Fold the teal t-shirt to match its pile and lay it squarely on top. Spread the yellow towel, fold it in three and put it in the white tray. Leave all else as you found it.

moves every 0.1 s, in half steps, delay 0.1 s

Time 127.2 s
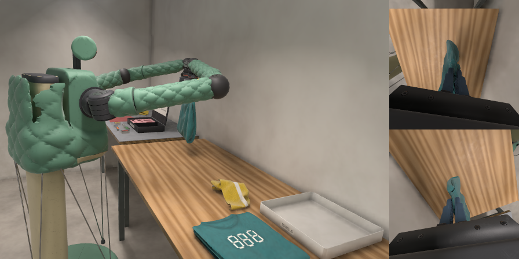C513 R499560719501600500402501481007e526526597 L490561768499600500598501519007e369531795

R466496502500528502500e496494521 L515494508500530498500e529508486
R466496504500528500500 L515496506500528500500e529512486
R466494506500528500500 L517496504500528500500e532508484
R469496508500530500500 L518498502500528500500e534508482
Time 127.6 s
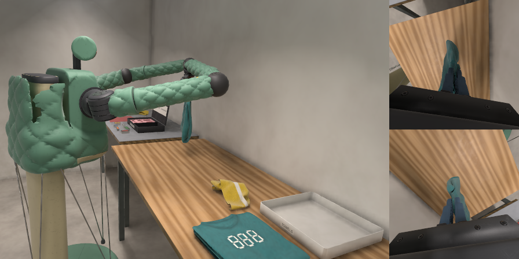C513 R494561719500600500400500500007e526523599 L493560770500600500600500499007e372531793

R469498510500530500500 L518498500500528500500e532510482
R471496510500526500500 L516496500502528498500e532508484
R475496509500522500500 L512496499502524498500e525508487
R479496507500518500500 L510496499500518500500
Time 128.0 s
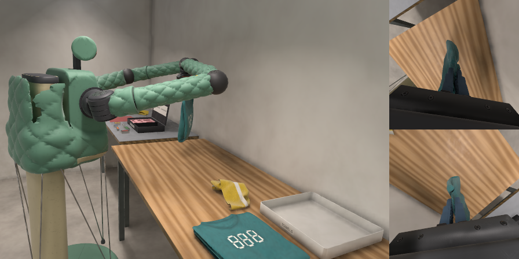C513 R487560722500600500403500524007e525521602 L499561770500600500597500476007e376531791

R484496504500512500500 L506496499500512500500
R490496501500508500500
hold
L496496500500502500500
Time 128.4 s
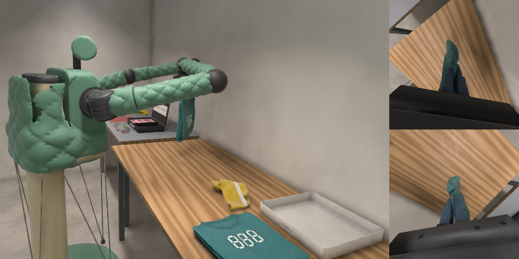C513 R484560723500600500406500533007e524520604 L501561770500600501594501467007e378531790

hold
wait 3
R496496500
R494496503
hold
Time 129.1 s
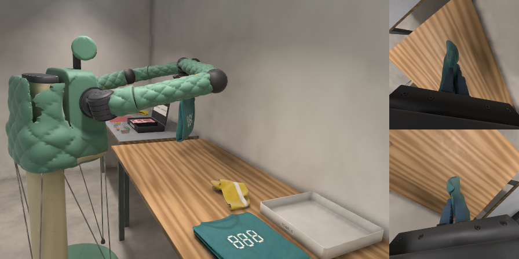C513 R484560723500600500406500534007e524520604 L501561770499600501594501466007e378531790

hold
hold
hold
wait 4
B499497498
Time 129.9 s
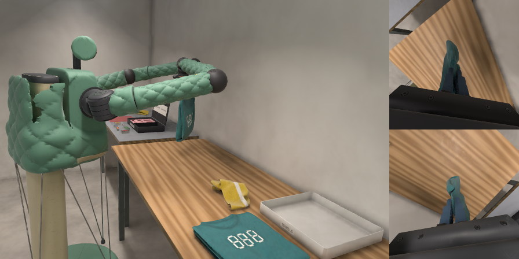C513 R484560723500600500406500534007e524520605 L501561770499600501594501466007e378531790

B498492495
B497487493
B497483491
B496479488
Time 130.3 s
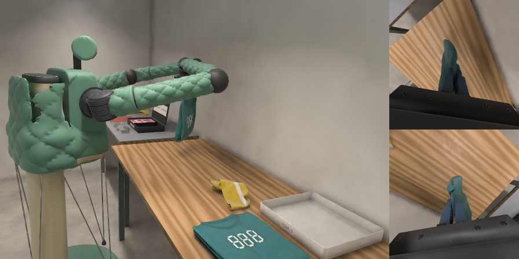C513 R487560717500600500407500536007e526520599 L505561764500600500593500464007e382531786

B494475485
B493470482
B492467480
L498496496 B491462477
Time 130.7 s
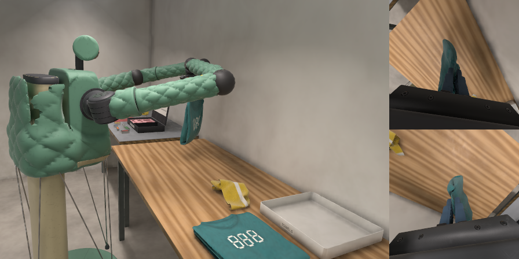C513 R498560700500600500408500540007e530520582 L518561746500600500592500460007e395531775

B491460476
B490456474
B489454472
B488451470
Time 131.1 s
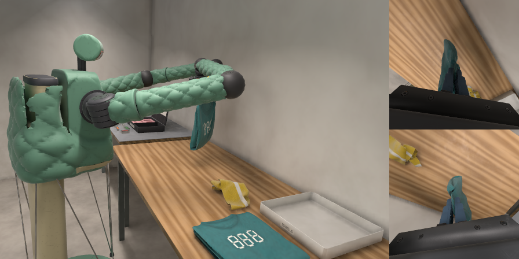C513 R514560671500600500412500547007e536520552 L537561715500600501588501453007e416531755

B487447468
B487446468
R498496496 B487445467
B486443466
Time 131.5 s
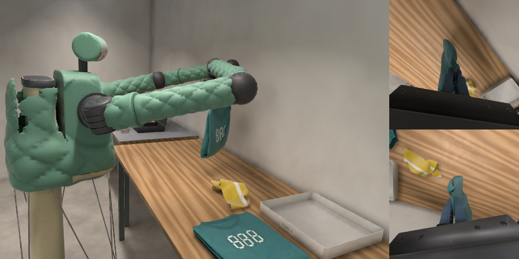C513 R528560638500600500416500554007e541520514 L555561680500600501584501446007e440531727

B485441464
B486442465
B485440464
B485439464
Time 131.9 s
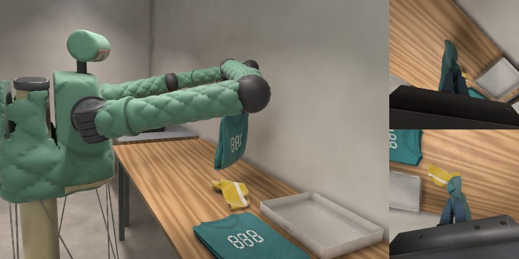C513 R542560596500600500422500563007e541520471 L573561635500600501578501437007e463531694

B485441464
B485440464
B486443466
B486442465
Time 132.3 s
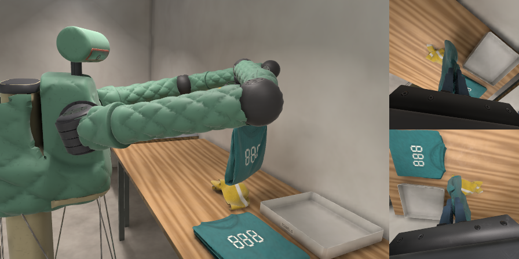C513 R552560545500600500430500572007e537520426 L587560580500600501570501428007e484531657

B486444466
B487447468
B488449469
B489452471
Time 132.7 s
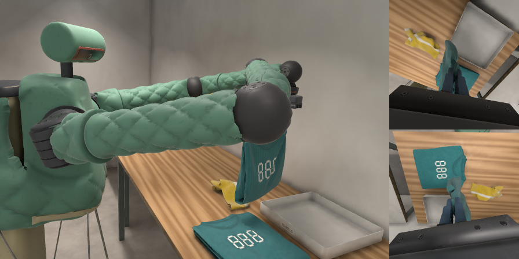C513 R555560507500600500437500578007e529520385 L594561539500600501563501422007e499531620

B489453472
B490458475
B490461477
B491463478
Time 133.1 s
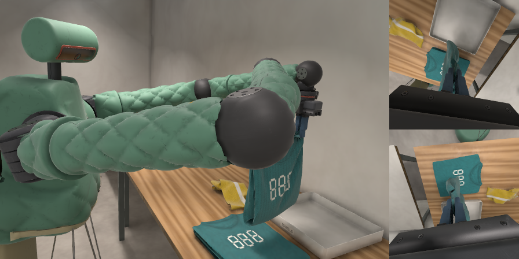C513 R556560468500600500445500583007e519520353 L597561496500600501555501417007e509531589

B492467481
B494473484
B495475485
B495480488
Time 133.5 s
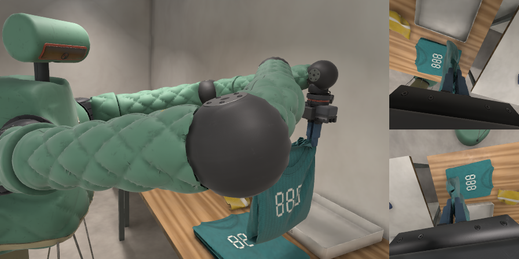C513 R554560444500600500449500586007e511520330 L597560469500600501551501414007e514531566

B496485491
B498488493
B499493496
hold
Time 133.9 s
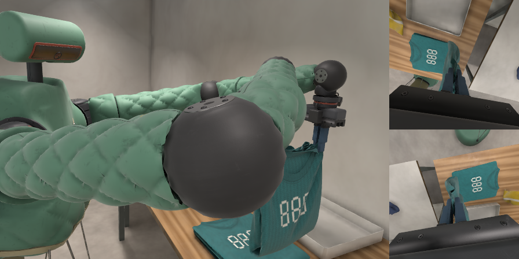C513 R553560434500600500451500587007e506520318 L596560458500600501549501413007e517531554

hold
hold
hold
hold
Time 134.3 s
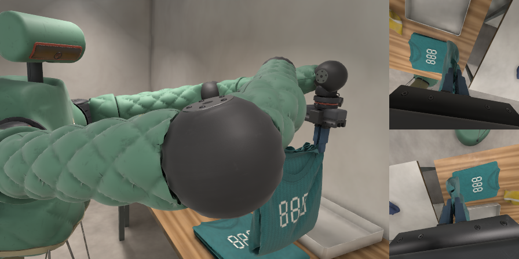C513 R553560433500600500452500588007e505520317 L596561457500600501548501412007e517531553

hold
hold
hold
hold
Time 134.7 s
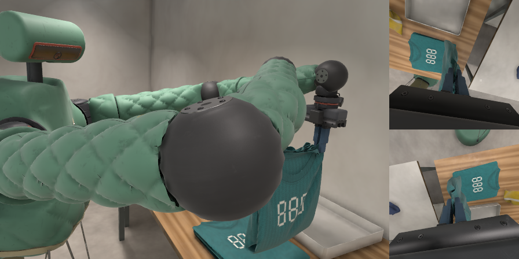C513 R553560432500600500452500588007e505520317 L596561457500600501548501412007e517531553

hold
hold
L496496500
hold
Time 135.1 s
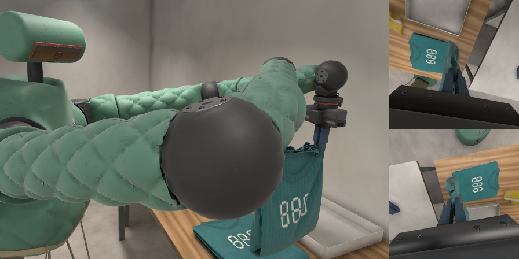C513 R553560433500600500452500588007e505520317 L596561457500600501548501412007e517531553

hold
hold
hold
hold
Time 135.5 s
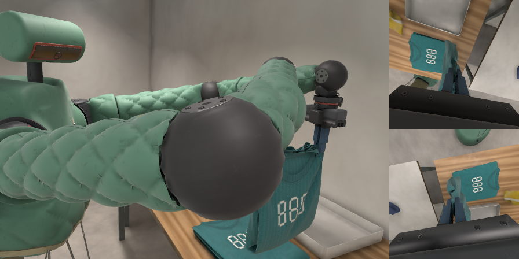C513 R553560433500600500452500588007e505520317 L596561457500600501548501412007e517531553

hold
hold
hold
hold
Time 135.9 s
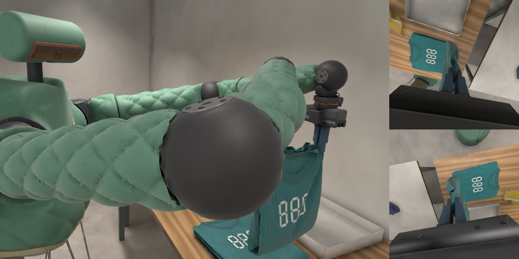C513 R553560433500600500452500588007e505520317 L596561457500600501548501412007e517531553

hold
R496498500
R496500500498500498500 L496500500498500498500
R498504498494500497500 L496504498494500497500
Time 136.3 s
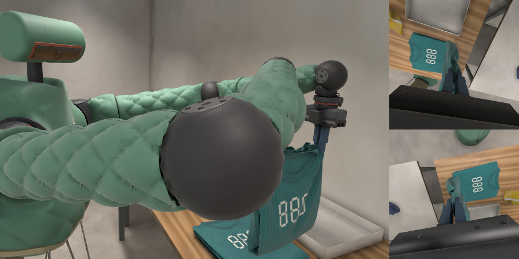C513 R553561433500600500452500588007e505520317 L596561457500600501548501412007e517531553

R498508498489500493500 L498508498489500493500
R496510498487500492500 L498512498487500492500
R496514497485500492500 L496516497483500492500
R497516494483502492500 L497516494481502492500
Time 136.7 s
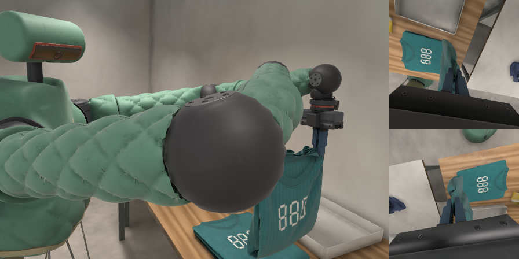C513 R552563432505600492452510587007e506519318 L596564456505600492548491413007e516535557

R497516492481502490500 L497516494483502490500
R497516492483500490500 L497516492483500490500
R495516493483500490500 L495516493481500490500
R495516495481500490500e513490525 L497514494481500490500
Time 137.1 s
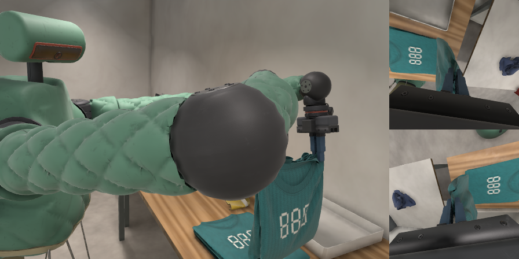C513 R552568430512597479453524585007e507517321 L596568454512597479547476415007e515542563

R496516497481500490500e507470527 L497514494481500490500
R498514496483500490500e502456530 L496516497481500490500
R497512494483500490500e504462530 L495514495483500490500
R495510495485500492500e506472530 L498512496485500492500
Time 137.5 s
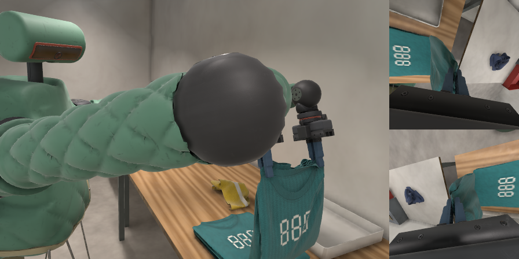C513 R552572428518593468455537581007e507510326 L596571453518593468545463419007e513549570

R496508497489500493500e505478528 L497508494487500494500
R498504498491500495500e505482524 L498506496491500495500
R498500498 L498500498496500497500
L498496500
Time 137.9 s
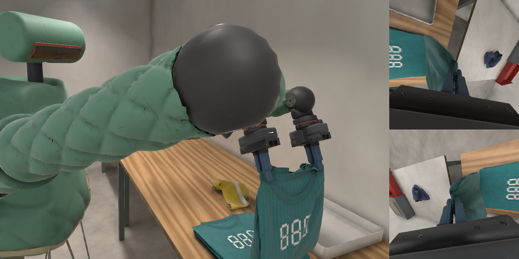C513 R552574427523588459457547577006e506503330 L596574452522589460543454422007e511555573

hold
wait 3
R498498500 L498498500
R498498498 L498498498
hold
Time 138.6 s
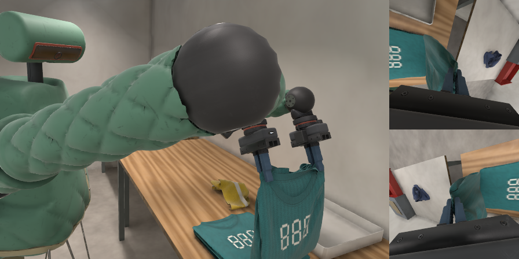C513 R552574427523588459457547577006e506503330 L596574451523588459543453423007e511555573

L498496498
R496496500
hold
hold
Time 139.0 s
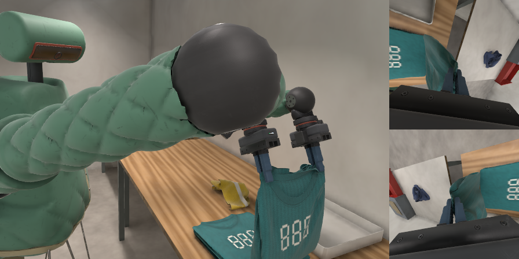C513 R552574427523588459457547577006e506503330 L596574451523588459543453423007e511555573

hold
hold
hold
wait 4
R501502492 L501500494
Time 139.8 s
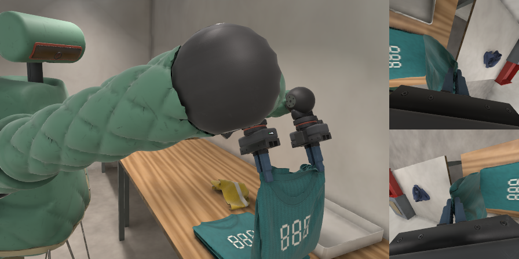C513 R552574427523588459457547577006e506503329 L596574451523588459543453423007e511555573

R504508483 L504506485e511508476
R507516475 L507516475e511510474
R507522475 L507522473
R504530481498498498500 L504530479
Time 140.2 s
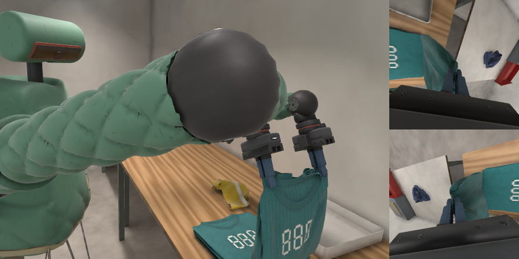C513 R554577423523588459457547577006e505505327 L597577447523588459543453423007e512555571

R499534490e510520501 L501534492498498498500
R494538503e515522510 L497538504
R492538513500500500500e520524518 L492538515
R487528522 L487528522
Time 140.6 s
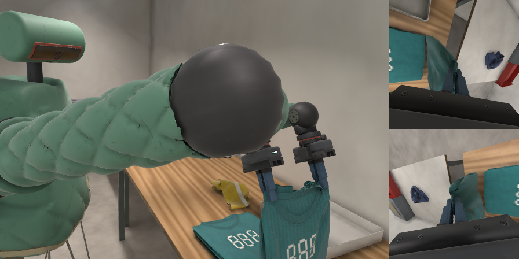C513 R554585421523588459457548577006e506508326 L598585445523588459543453423007e513560569

R483518528498500498500 L481518528498500498500
R478510537 L476508535
R473506544498500498500 L475506543496500498500
R472506548498500498500 L473506546
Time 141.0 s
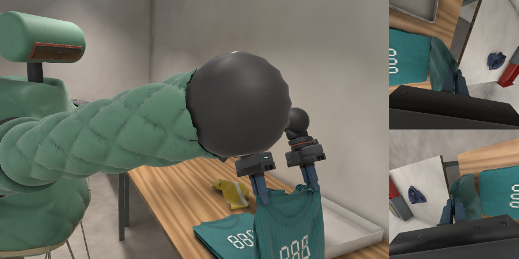C513 R550591427524587458457548576006e510510331 L594590452524587458543451424007e509563576

R472508548496500498500e529502555 L474508548498500498500e477514539
R475510543496500498500e527502553 L475510543498500498500
R477512539498500498500e524506549 L477512539496500498500
R478516537498500498500 L478516535496500498500
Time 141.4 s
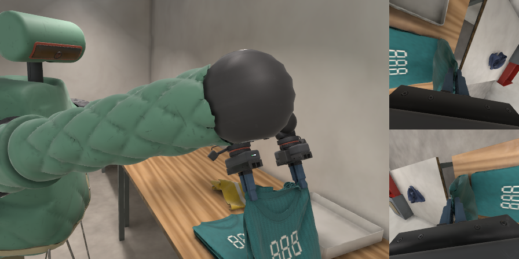C513 R545593437525586456458551575006e514509341 L589593462525586456542449425007e503565586

R478520535496500498500 L480518535496500497500
R480522531496500498500 L480522533
R480524533498500498500 L480524533496500498500
R482526530498500496500 L479526529496502498500
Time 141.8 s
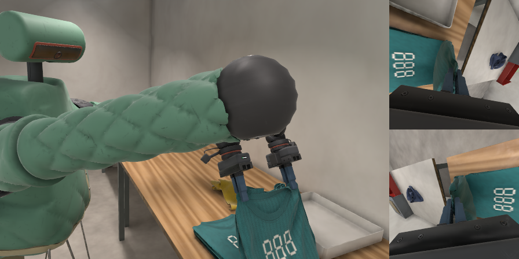C513 R541598445526585453458553574006e519510350 L585598470527585454542447426007e497570595

R480528531496500497500 L482528530496500498500
R480530531496500498500 L482528530496500498500
R481530528496500498500 L482530530498500498500
R481530528e518520548 L481530528498500496500
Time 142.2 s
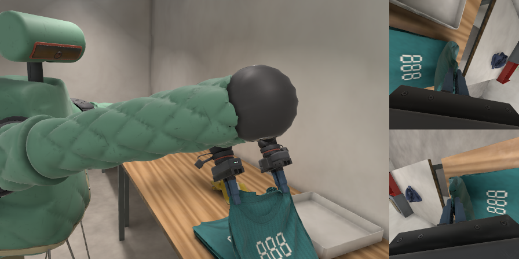C513 R537605452527583451459556572006e523513360 L581605477527583451541444428007e490575602

R481530528498500498500 L481530526496500497500
R481528528498500496500 L482528530
R480528531496500497500 L482528530496500498500e473516523
R482528530 L482528530496500498500
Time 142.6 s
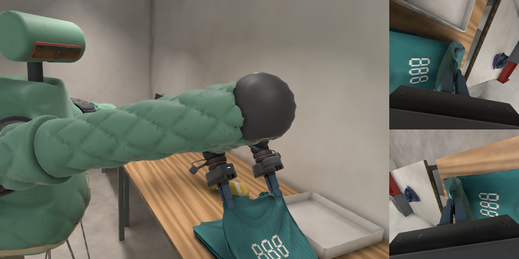C513 R533612459529581449460559571006e526516370 L577612484529581449540442429007e483579608

R481528528496500498500 L481526528496500497500
R481528528496500497500 L481528528
R481526528e509520555 L481526528496500498500
R479528529498500498500e504502562 L481526528496500498500
